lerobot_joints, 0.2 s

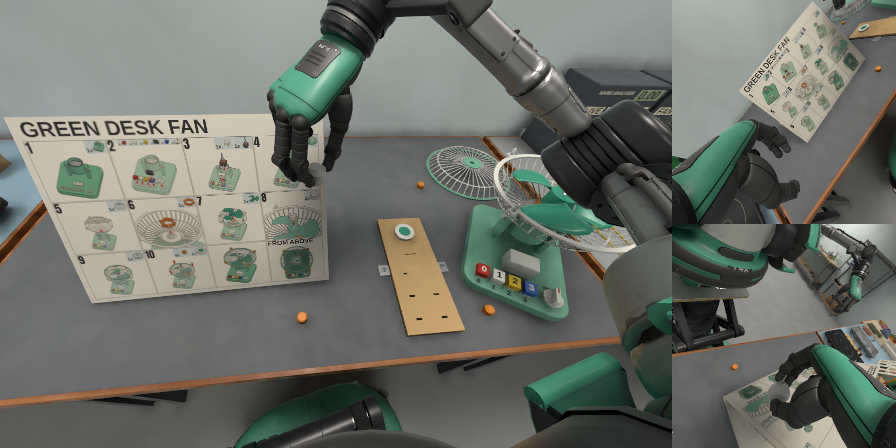R joints 89 45 -57 106 120 -94 -49, 402 -87 244, 0 1 -100, -44 90 1, 23, tips 15 27 124, 24 65 125, 6 65 126, -10 41 60, -22 40 55. L joints 86 130 -58 131 129 -67 -31, 302 390 245, 0 0 -100, -83 55 0, 39, tips 15 -20 124, 24 -74 125, 6 -74 125, -10 -40 66, -21 -39 59. Torso joints 204. Base. Camera 154 -26 446, 59 -23 -77, -30 -95 5
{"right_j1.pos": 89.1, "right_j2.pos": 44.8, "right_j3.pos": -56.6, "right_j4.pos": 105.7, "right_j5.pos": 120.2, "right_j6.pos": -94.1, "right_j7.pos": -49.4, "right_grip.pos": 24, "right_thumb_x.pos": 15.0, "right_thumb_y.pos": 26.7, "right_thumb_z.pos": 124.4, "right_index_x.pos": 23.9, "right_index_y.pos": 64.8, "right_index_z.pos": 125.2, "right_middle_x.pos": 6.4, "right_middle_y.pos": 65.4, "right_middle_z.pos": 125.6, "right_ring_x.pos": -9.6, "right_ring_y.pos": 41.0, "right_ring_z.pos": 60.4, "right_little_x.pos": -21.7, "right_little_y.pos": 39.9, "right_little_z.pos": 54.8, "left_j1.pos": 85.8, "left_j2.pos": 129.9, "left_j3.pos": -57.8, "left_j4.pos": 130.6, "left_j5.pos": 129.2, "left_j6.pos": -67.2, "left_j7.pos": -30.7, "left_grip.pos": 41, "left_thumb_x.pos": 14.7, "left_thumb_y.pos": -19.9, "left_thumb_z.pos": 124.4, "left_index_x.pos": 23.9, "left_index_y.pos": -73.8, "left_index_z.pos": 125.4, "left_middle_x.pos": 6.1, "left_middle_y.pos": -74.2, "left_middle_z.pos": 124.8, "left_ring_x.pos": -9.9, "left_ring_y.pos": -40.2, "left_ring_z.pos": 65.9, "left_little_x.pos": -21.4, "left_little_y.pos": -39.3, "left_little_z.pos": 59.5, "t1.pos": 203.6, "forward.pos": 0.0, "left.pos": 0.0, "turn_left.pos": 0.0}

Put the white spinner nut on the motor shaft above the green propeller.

{"right_j1.pos": 89.0, "right_j2.pos": 44.8, "right_j3.pos": -56.5, "right_j4.pos": 105.7, "right_j5.pos": 120.2, "right_j6.pos": -94.0, "right_j7.pos": -49.4, "right_grip.pos": 9, "right_thumb_x.pos": 15.0, "right_thumb_y.pos": 31.1, "right_thumb_z.pos": 123.6, "right_index_x.pos": 23.3, "right_index_y.pos": 63.2, "right_index_z.pos": 125.2, "right_middle_x.pos": 6.3, "right_middle_y.pos": 61.8, "right_middle_z.pos": 124.5, "right_ring_x.pos": -9.7, "right_ring_y.pos": 41.0, "right_ring_z.pos": 61.5, "right_little_x.pos": -21.1, "right_little_y.pos": 40.0, "right_little_z.pos": 55.4, "left_j1.pos": 85.8, "left_j2.pos": 129.9, "left_j3.pos": -57.8, "left_j4.pos": 130.7, "left_j5.pos": 129.2, "left_j6.pos": -67.2, "left_j7.pos": -30.7, "left_grip.pos": 40, "left_thumb_x.pos": 14.8, "left_thumb_y.pos": -19.7, "left_thumb_z.pos": 124.4, "left_index_x.pos": 23.8, "left_index_y.pos": -74.0, "left_index_z.pos": 125.3, "left_middle_x.pos": 6.1, "left_middle_y.pos": -74.3, "left_middle_z.pos": 124.8, "left_ring_x.pos": -9.9, "left_ring_y.pos": -40.2, "left_ring_z.pos": 66.0, "left_little_x.pos": -21.0, "left_little_y.pos": -39.5, "left_little_z.pos": 58.8, "t1.pos": 203.7, "forward.pos": -0.1, "left.pos": -0.2, "turn_left.pos": 0.0}
